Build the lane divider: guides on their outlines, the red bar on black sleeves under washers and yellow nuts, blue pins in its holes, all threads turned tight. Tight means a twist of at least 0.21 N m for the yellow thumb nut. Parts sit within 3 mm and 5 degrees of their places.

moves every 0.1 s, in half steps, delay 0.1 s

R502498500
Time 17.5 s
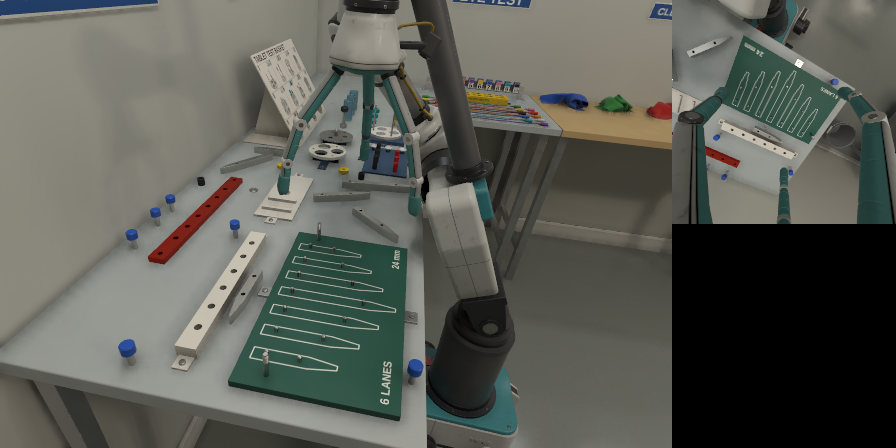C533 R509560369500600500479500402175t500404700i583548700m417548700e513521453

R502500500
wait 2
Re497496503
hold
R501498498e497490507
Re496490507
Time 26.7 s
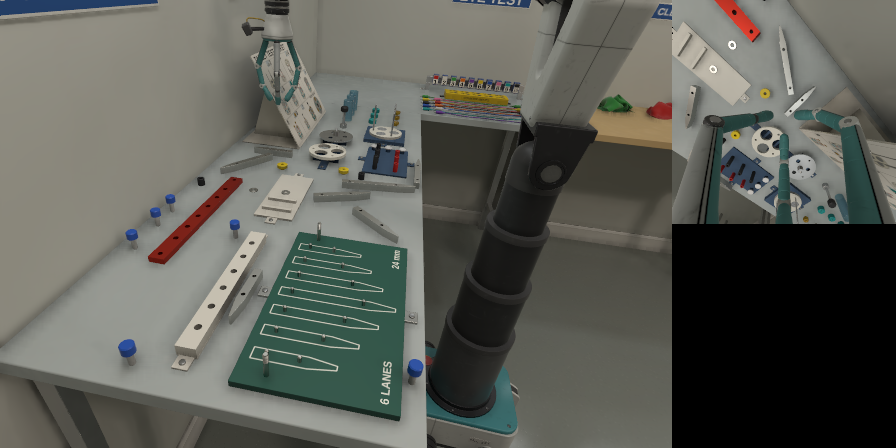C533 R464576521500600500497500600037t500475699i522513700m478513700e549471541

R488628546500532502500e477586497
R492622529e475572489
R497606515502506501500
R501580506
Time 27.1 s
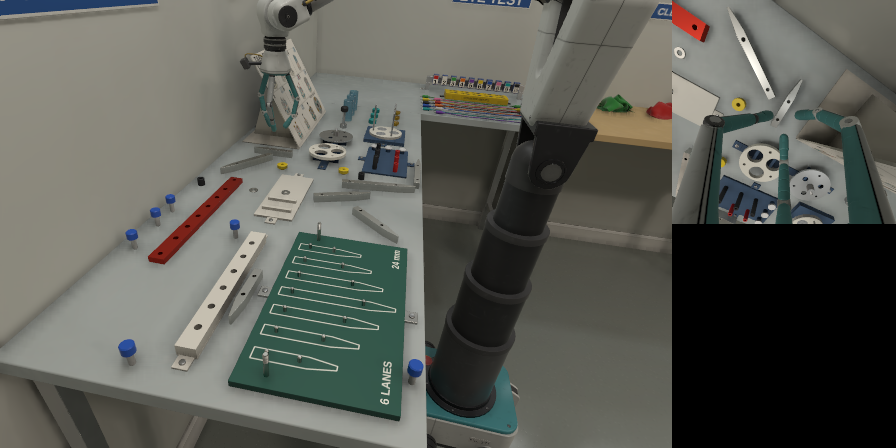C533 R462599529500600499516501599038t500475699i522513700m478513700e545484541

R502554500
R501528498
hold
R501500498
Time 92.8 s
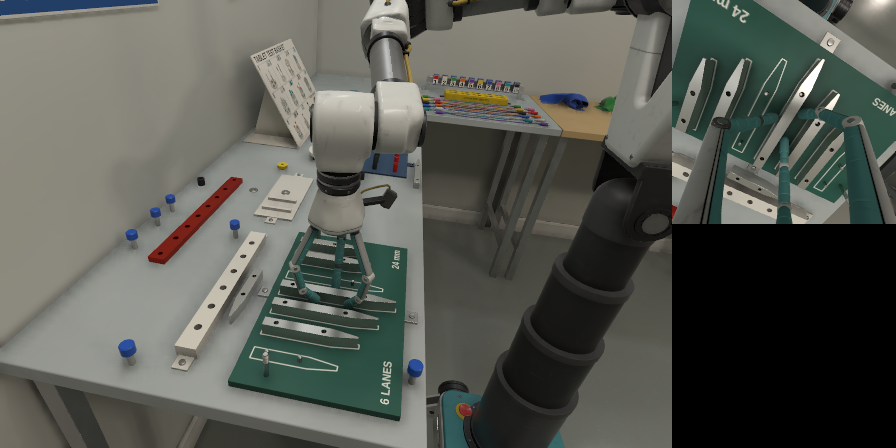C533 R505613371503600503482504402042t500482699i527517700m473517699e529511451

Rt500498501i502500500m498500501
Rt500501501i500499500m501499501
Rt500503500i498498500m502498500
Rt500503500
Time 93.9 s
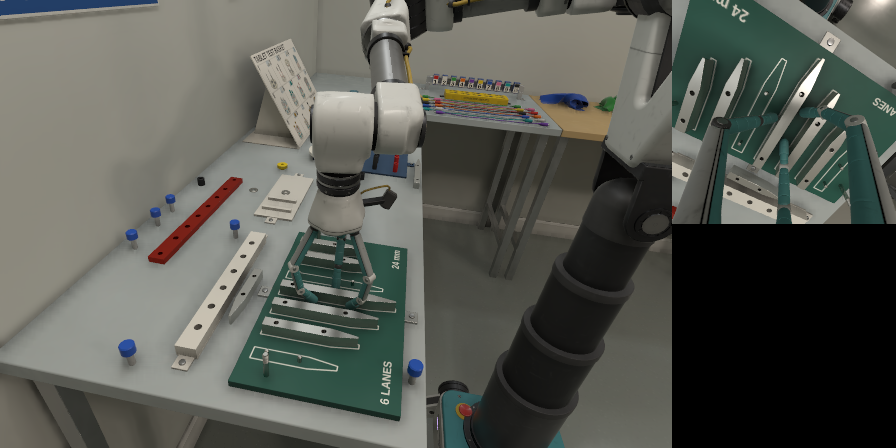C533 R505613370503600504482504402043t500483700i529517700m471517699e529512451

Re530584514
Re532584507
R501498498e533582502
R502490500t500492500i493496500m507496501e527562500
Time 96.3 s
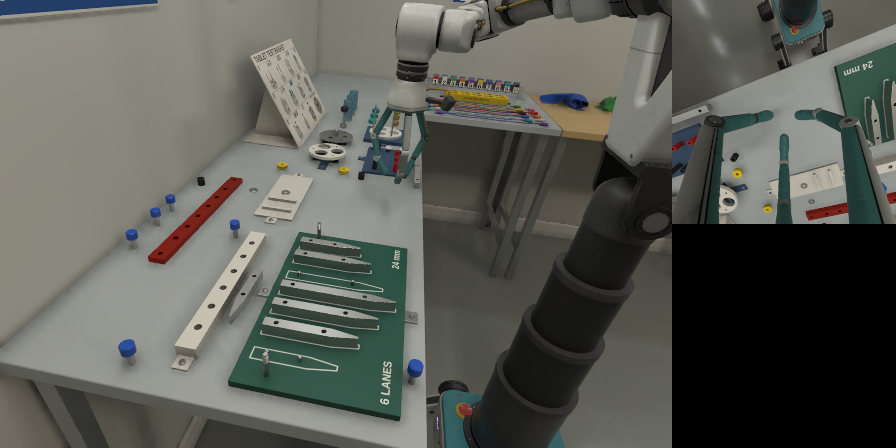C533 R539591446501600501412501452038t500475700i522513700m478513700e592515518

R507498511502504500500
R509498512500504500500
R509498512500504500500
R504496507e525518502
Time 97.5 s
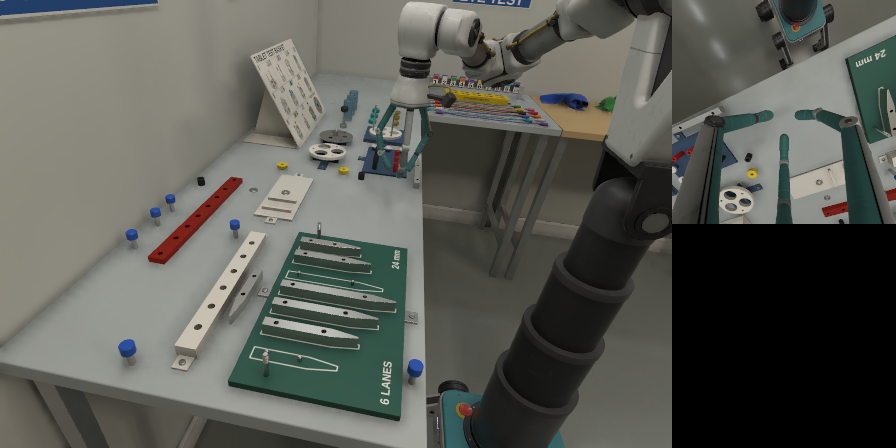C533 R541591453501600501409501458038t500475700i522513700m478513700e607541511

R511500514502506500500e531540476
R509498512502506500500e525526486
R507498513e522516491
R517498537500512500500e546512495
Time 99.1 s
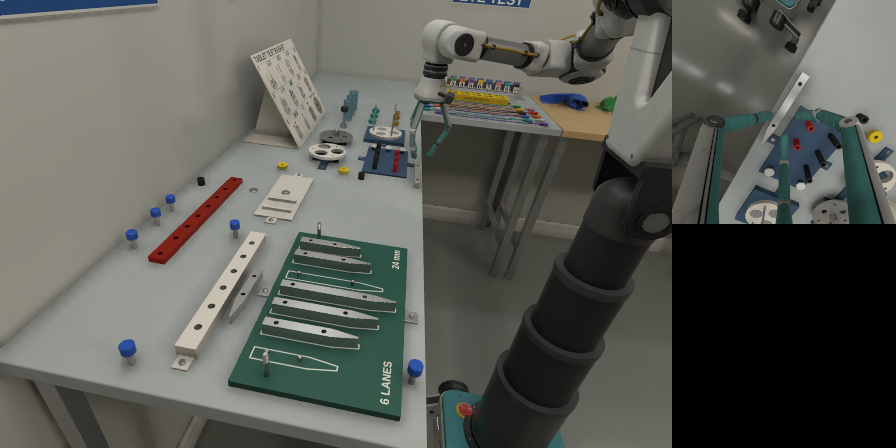C533 R565603506500600499402500519038t500475700i522513700m478513700e656535508

hold
R501508498
hold
hold
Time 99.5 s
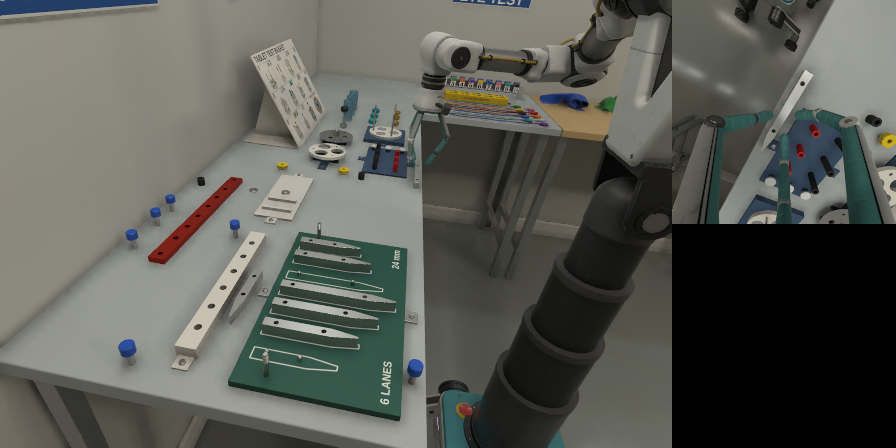C533 R565608506500600500402500521038t500475700i522513700m478513700e657537507

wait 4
R499506496
R499516496
R497528497
R499534496502500500500
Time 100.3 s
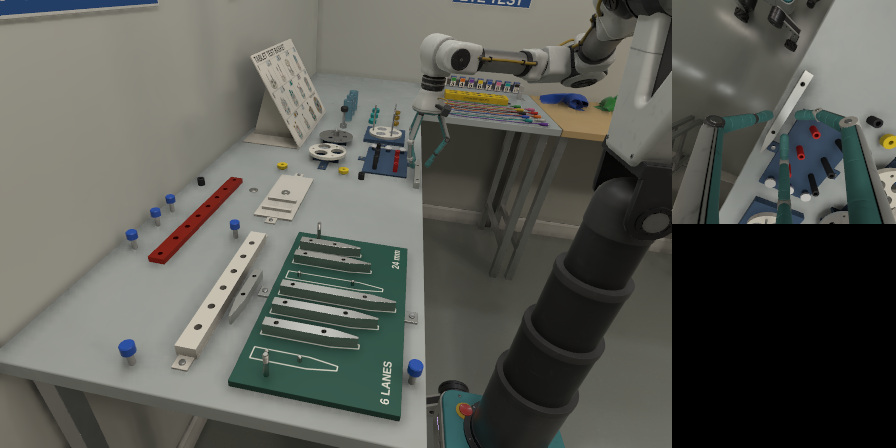C533 R565609506500600500402500521038t500475700i522513700m478513700e657537506

R499530496
R499522496
hold
hold
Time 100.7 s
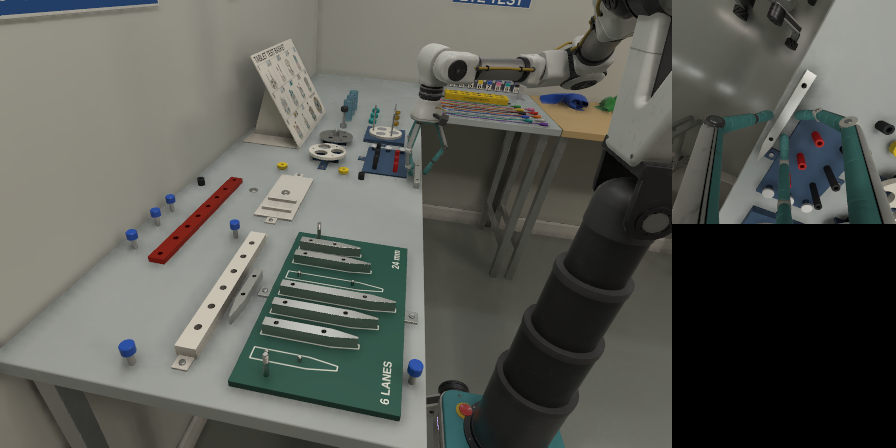C533 R565615506501600500402500521038t500475700i522513700m478513700e656538506

hold
R501498498
hold
Rt500511500i495497500m505497500
Rt500510501
Rt500510501
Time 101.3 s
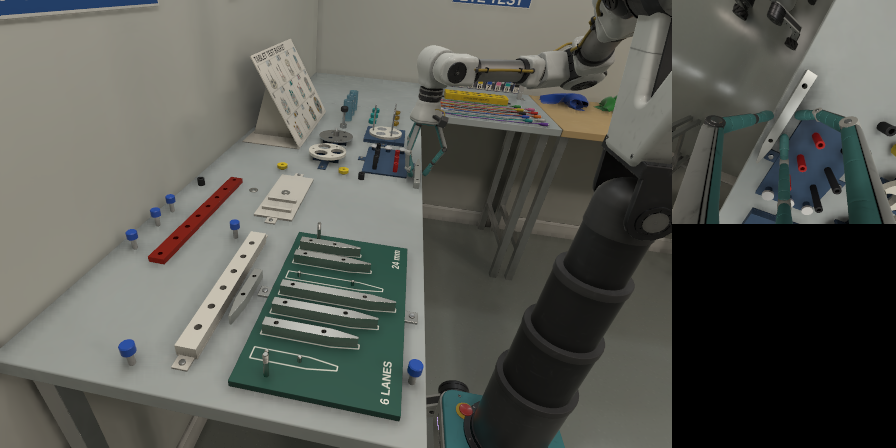C533 R565616506500600500402500521035t500477700i521512700m479512700e656538506

Rt500511500m501499500
Rt500513499
Rt500515497m500498500
Rt500519494i499496499m500496500
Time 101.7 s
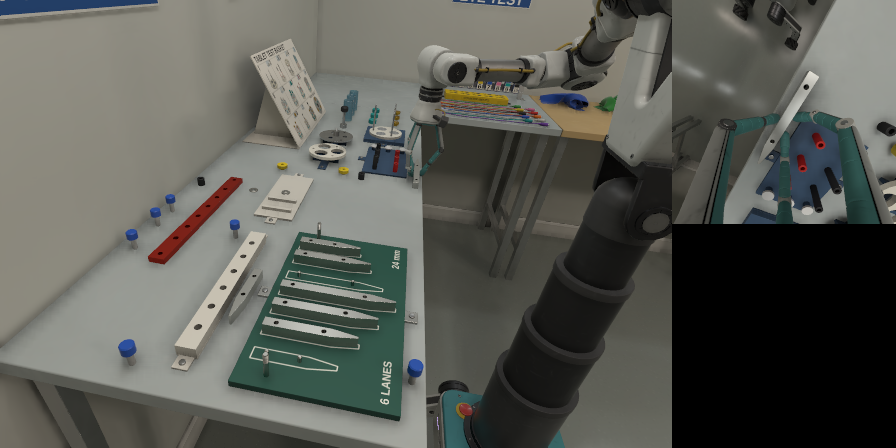C533 R565616506500600500402500521024t500487702i517512700m483512700e656538506

Rt500520493i499493498m500493499
Ri499489497m501490498
Rt500519492i500484496m501487497
Ri499483497m502484497
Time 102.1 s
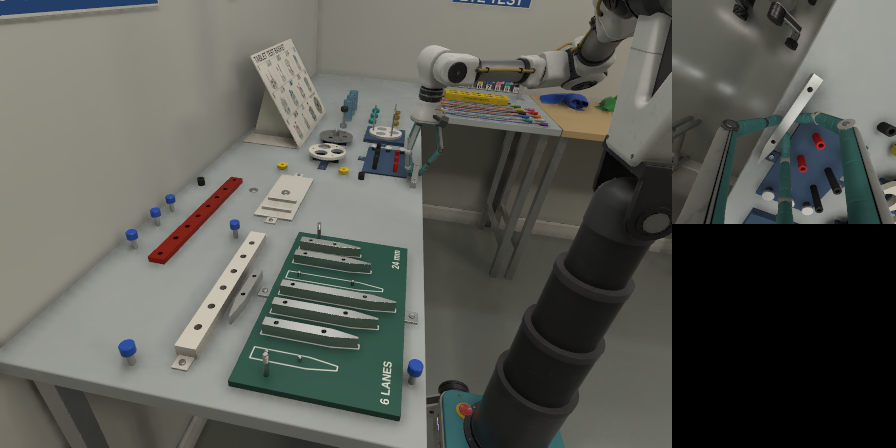C533 R565616506501600500402500521023t500490702i517514700m482513700e656538506

hold
hold
hold
R501478496500498500500
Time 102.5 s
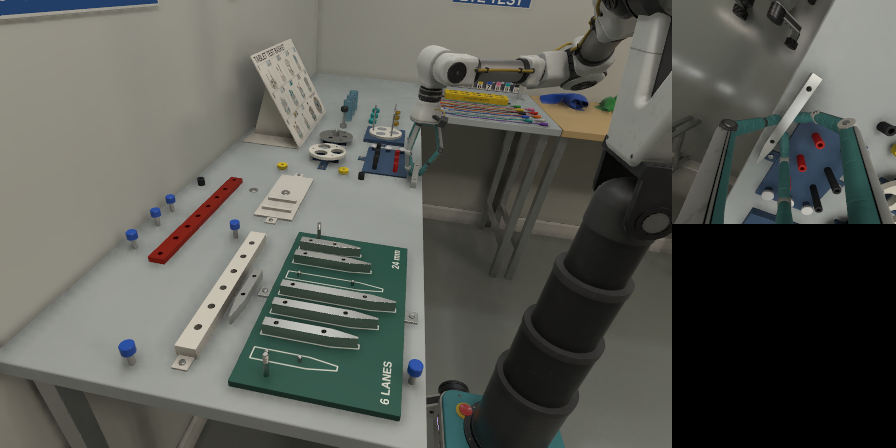C533 R565616506500600500402500521023t500489701i517513699m482511699e656538506

R498456492500494500500
R490426476500476502500
R479408456500454500500
R471418437500432500500
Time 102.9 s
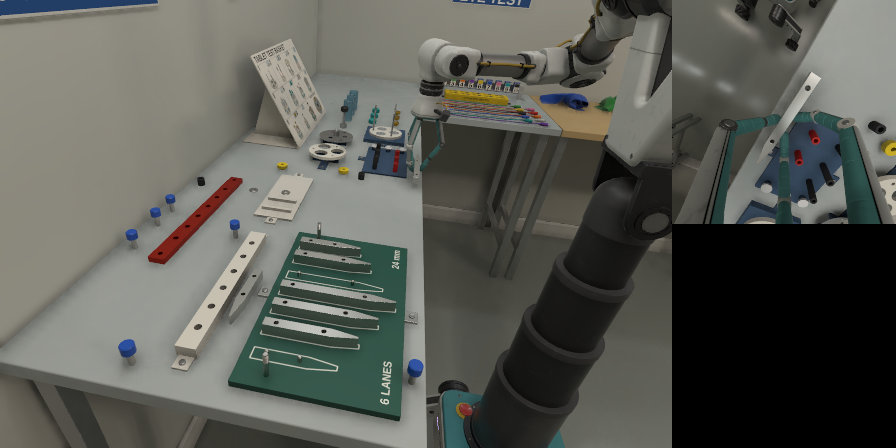C533 R564610505500600500401500516023t500488701i517512699m482511699e656536507

R464440424500418500500
R462468416498410500500
R459482413498406500500
R462492416498408500500e426450536
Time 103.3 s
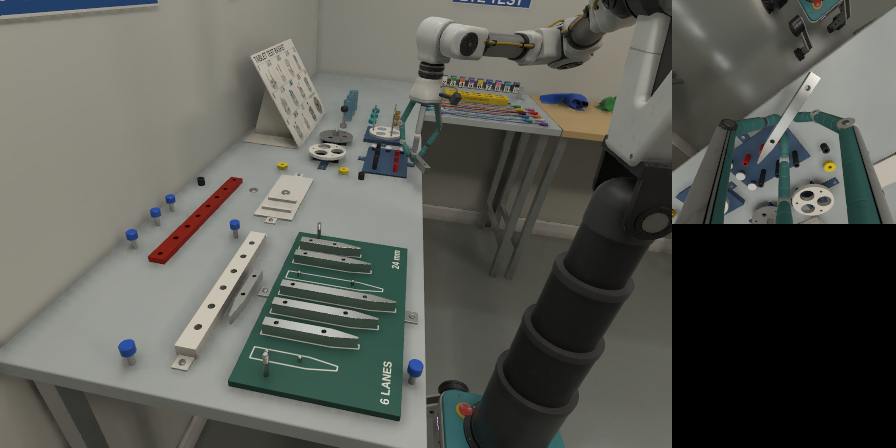C533 R558599493500600501404500470023t500488701i517512699m482511699e647526515

R462494418498412500500e431500514
R462496416498412500500e439552492
R459496413498410500500
R459496411498408500500
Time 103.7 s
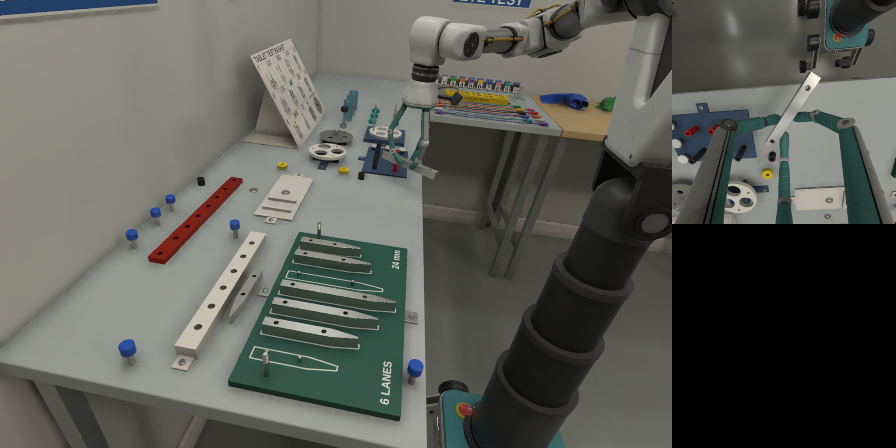C533 R552599479500600500434500424023t500488701i517512699m482511699e634525519

R459496411498406500500
R459494413499406502500
R459494413499406502500
R459496413499406502500
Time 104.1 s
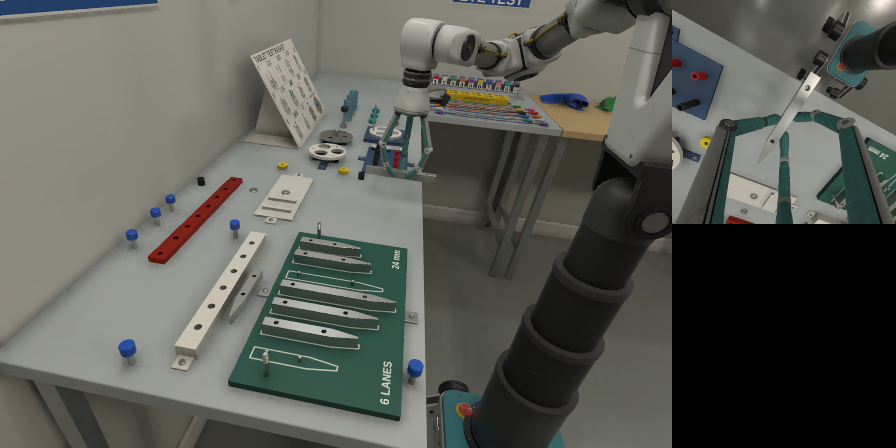C533 R544599464500600499486499401023t500488701i517511699m482511699e620538513

R459496413499406502500e416522476
R459496413499406502500e412502484
R461494413499406502500e413500479
R461494413499406502500e413494477
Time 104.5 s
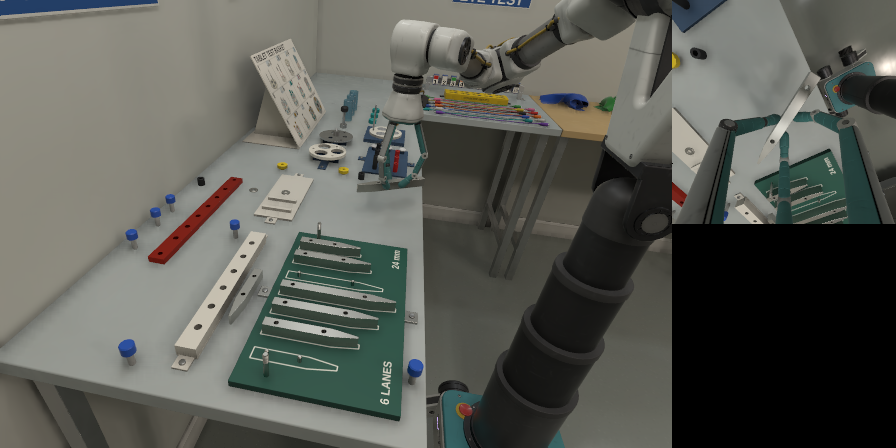C533 R537599448500600498542499409023t500488701i517511699m482511699e604544508

R461496413499408502500e412490475
R461496413499408504500
R461496415499406504500
R461494413499406504500e416488464
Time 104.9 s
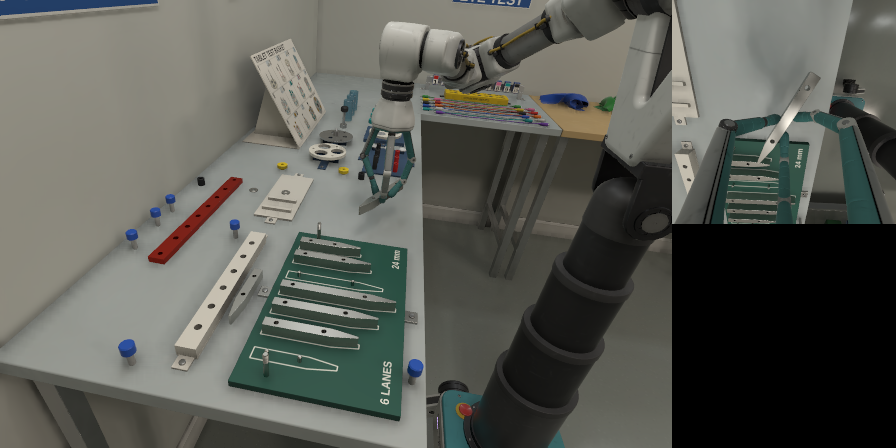C533 R530599433500600498584499446023t500488701i518511699m482511699e588544503

R461494413499406502500e412476465
R461494413499406502500e415474460
R461496415499406504500
R461496415499406504500
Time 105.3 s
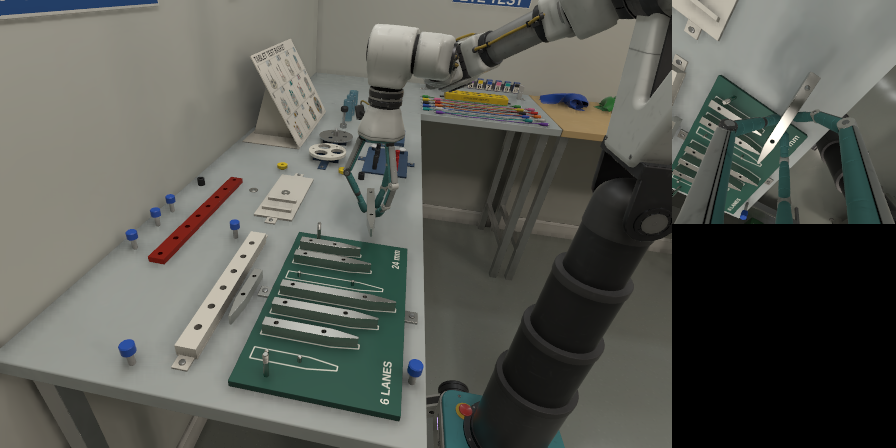C533 R522599418500600497600500501023t500488701i517511699m482511699e572542495

R461496415499406504500
R461494413499406504500
R461494413499406504500e429472443
R461498413499406504500e426454446
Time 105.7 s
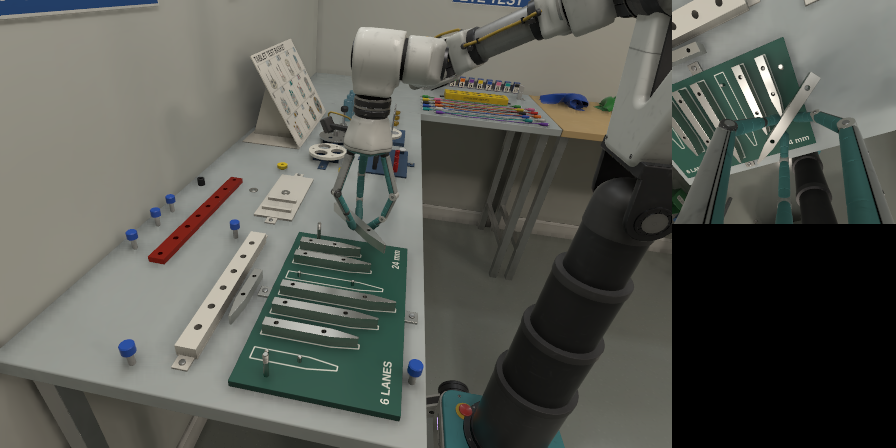C533 R515599403500600497583502556023t500488701i518511699m482511699e559539485

R461506415499408504500e431454444
R468512432499426504500
R478520450499446504500e467480465
R487522460499462504500e466456479
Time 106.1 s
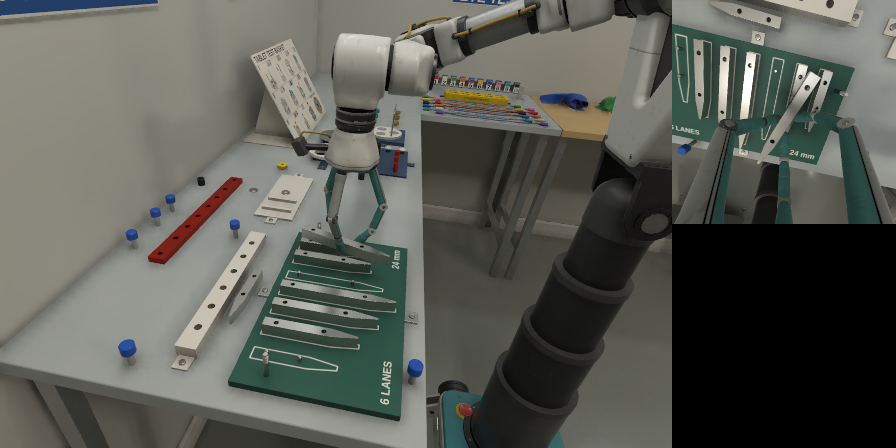C533 R508600389500600496542503591023t500488701i518511699m482511699e547533474

R490524467499468502500e445394484
R491526478499476502500e441366485
R493530489500484502500e453380482
R498522499e474426486
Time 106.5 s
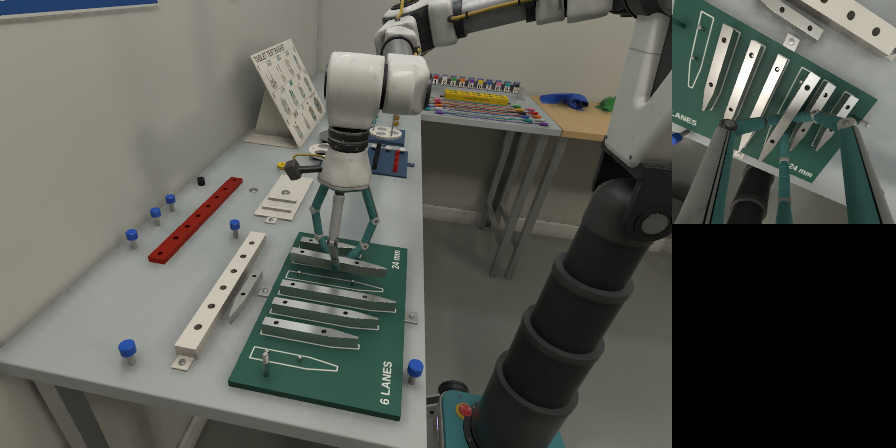C533 R506605382499600496521504598023t500488701i518511699m482511699e538519470

Re488462493
R502500500
hold
hold
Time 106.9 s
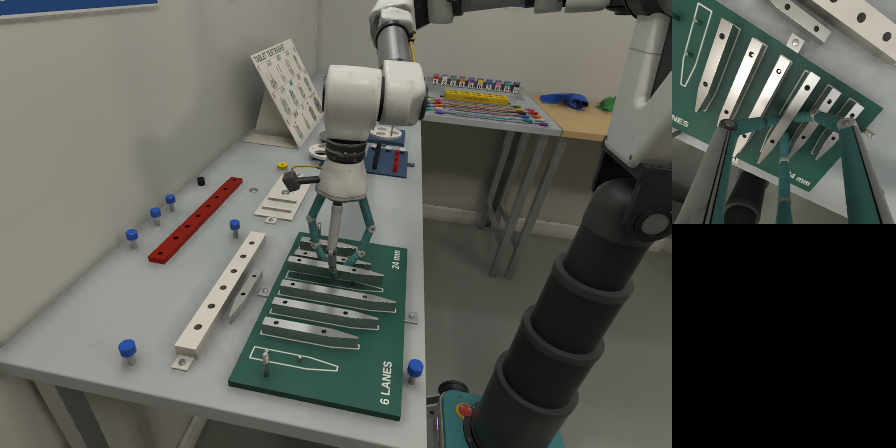C533 R505609382499600496518504598023t500488701i518511699m482511699e535509468

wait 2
R501498498500498500500e497492497
R501502498500496498500e492472492
R501504498e486456485
R501506498e489466486
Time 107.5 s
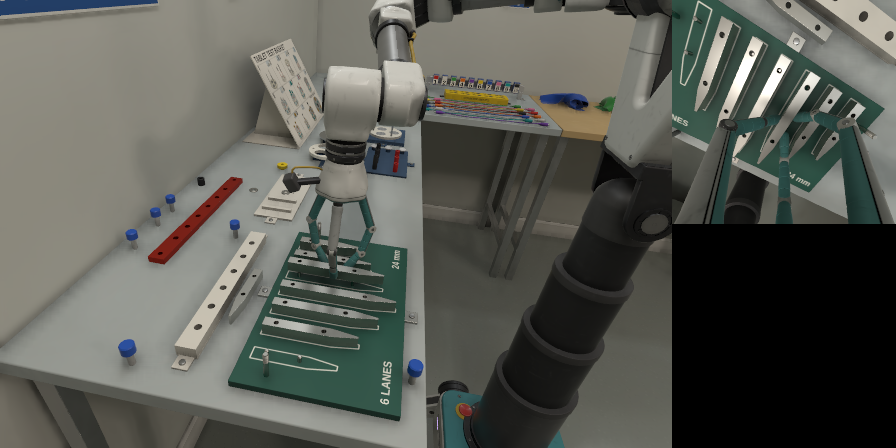C533 R506609382500600496517504598023t500488701i518511699m482511699e534507468

R501508498
R502508500
R502508500
R501508498
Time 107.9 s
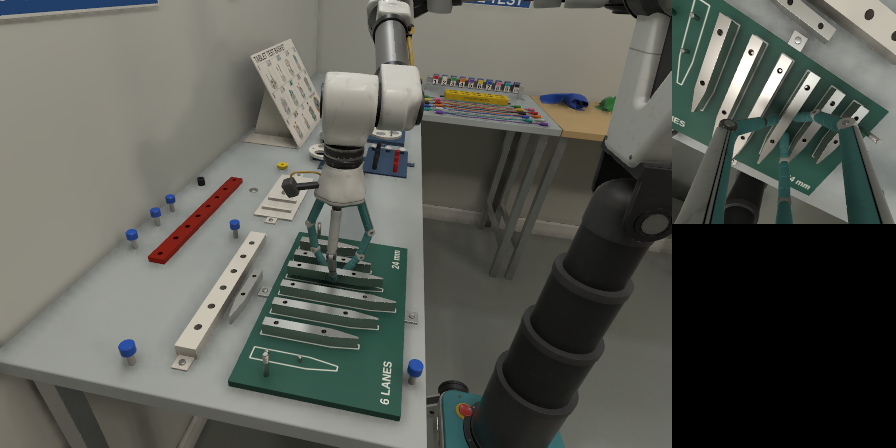C533 R505611382500600496517504599023t500488701i518511699m482511699e533503466

R501506498
hold
hold
R501498498t500493499i506503500m494503500
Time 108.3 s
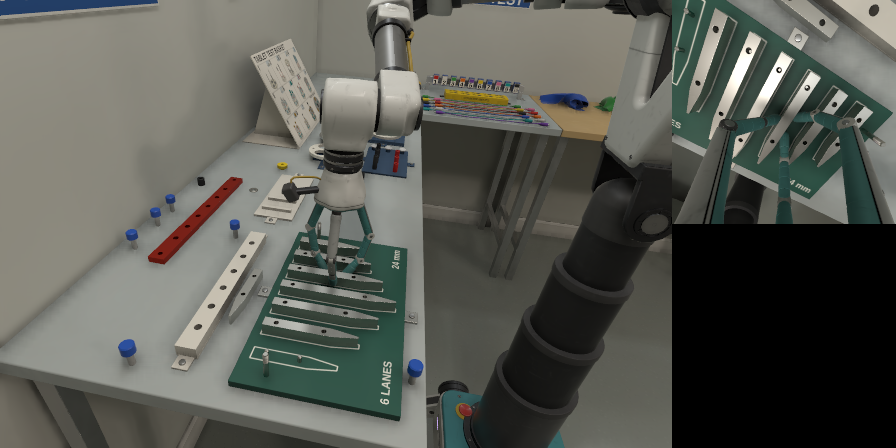C533 R505613382500600496517504599023t500488701i517511699m482511699e533504466

Rt500493498i512507500m488506500
Rt500494498
R503500497t500491499i510506500m491506500
Rt500496500i501500500m499501500
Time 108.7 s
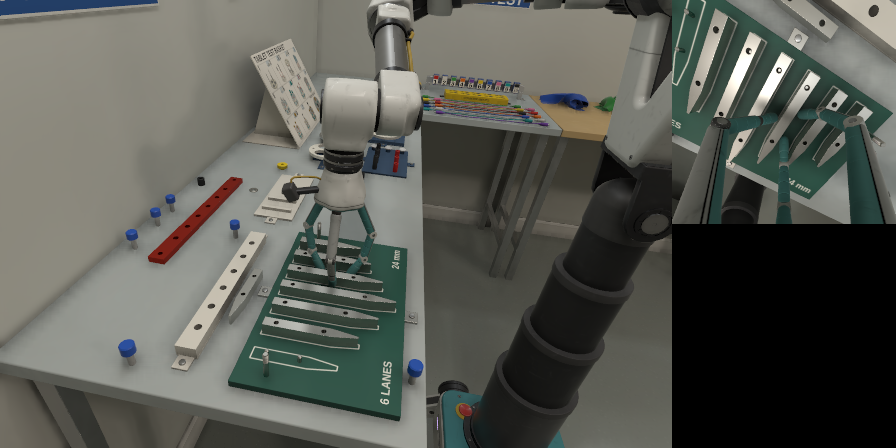C533 R505613382500600496517504599042t500482699i528517699m472516700e533504466

Rt500499500i498498500m502499500
Rt500503500i496497500
Rm502498500
Rm501499500
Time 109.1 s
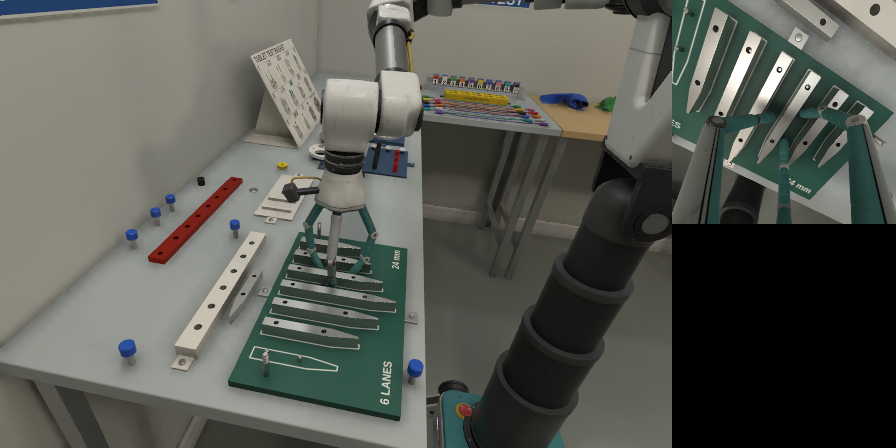C533 R506613382500600496517504599045t500478699i528517699m472517700e533505466

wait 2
R498480499t500495500i497498500m504498500
R494464499502506500500e496468499
R485450499502534501500i497498500m504498500e496464501
R479450497502566501500t500501500i499499500e499476502
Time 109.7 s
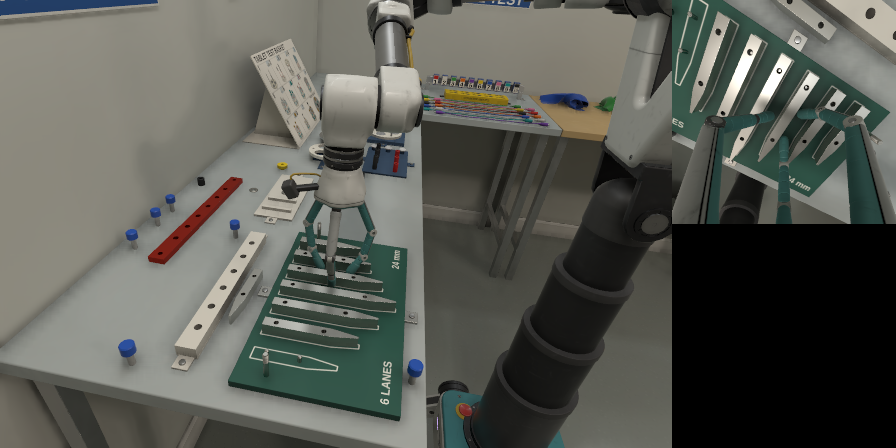C533 R505610382500600496518504598041t500475699i525515699m476514699e533503466

R472458496500596502500t500507499i493496499m507496498e501492504
R471470499499612502500t500501500i499499500m501499500e500500502
R471478499499620502500t500497501i500500501e503512503
R471484499497622505500i502501501e502518501
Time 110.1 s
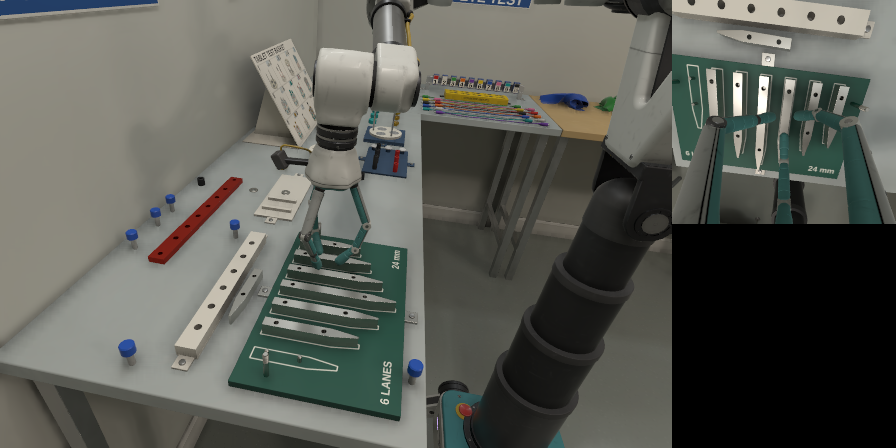C533 R500603382497600497562504578031t500479699i520512699m481511698e532500466

R469488497497624505500t500498500e501520498
R469492497495624505500e501520498
R469492497493624506500e501522496
R469494497491622506500
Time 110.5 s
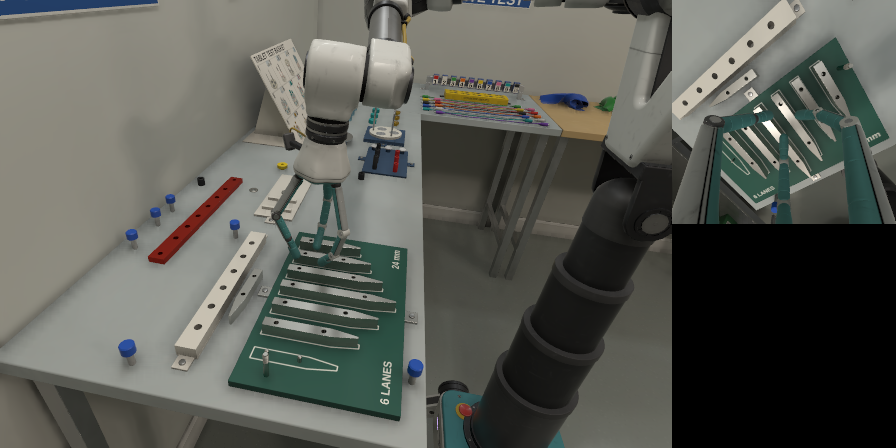C533 R494601383493600498599507514038t500475699i522513700m478512699e532503465

R469496497491622506500
R467496498489622507500
R469498497489624507500
R469498497488622509500
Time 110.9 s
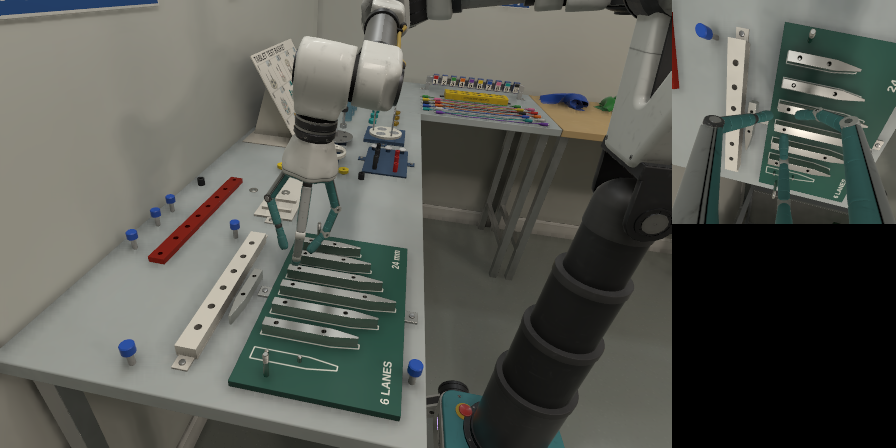C533 R488600383489599500582509443038t500475699i522513700m478512699e533508464

R469500499486622509500e504532493
R469498499484622510500e504530493
R467498500484622510500
R469498497482622510500
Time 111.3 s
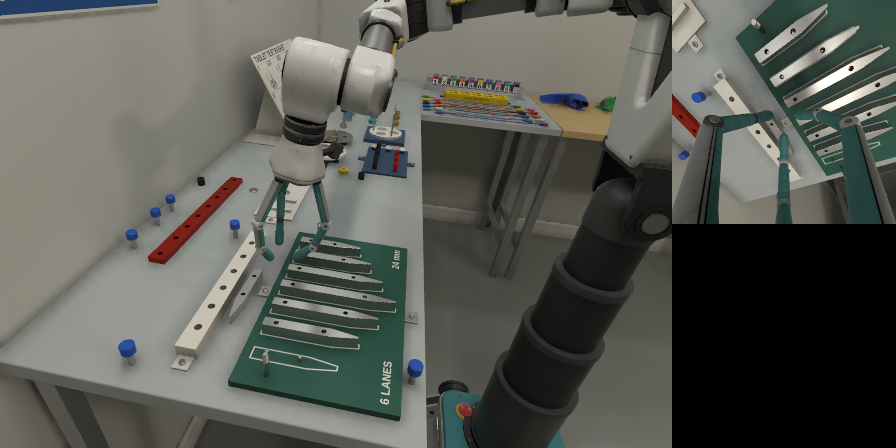C533 R482600383484599502521505402038t500475699i522513700m478512699e533514463

R467500498480622511500
R469500497478622511500
R467500498478620511500e508542484
R469500497477620514500e508540482
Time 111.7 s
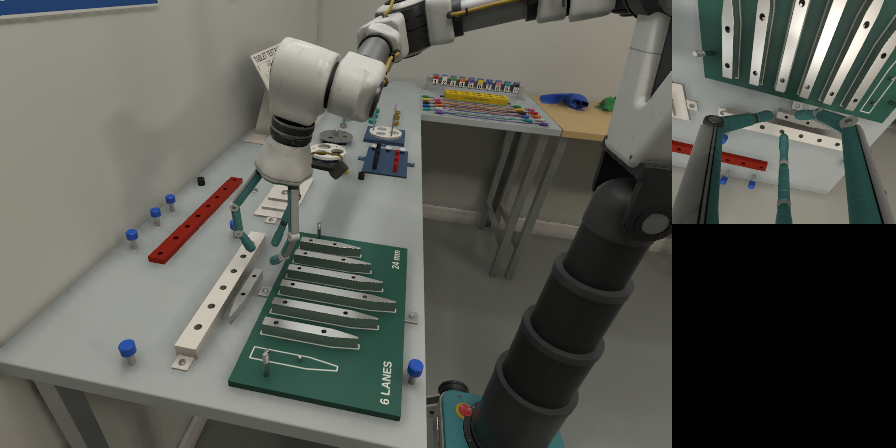C533 R475601383480598503449493414038t500475699i522513700m478512699e535521460

R469502499477618514500e510542481
R471506499475616514500e511546479
R471506499476604512500e511542479
R475508498480588511500
